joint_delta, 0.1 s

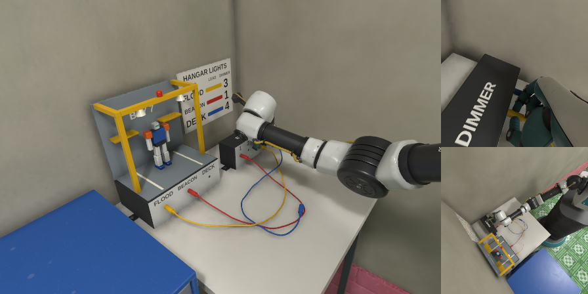R joints 42 38 54 -3 -86 101, 489 -671 36, 29 -5 -95, -46 -88 -10, 0, tips 16 36 106, 19 56 108, 6 45 63, -10 43 56, -22 42 51. Torso joints 286. Base. Camera 326 123 497, 31 -82 -48, -94 -32 -7

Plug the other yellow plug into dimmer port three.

R519494475490514494500t504518490i503483488m500499501r500500500l501500500 B500500500
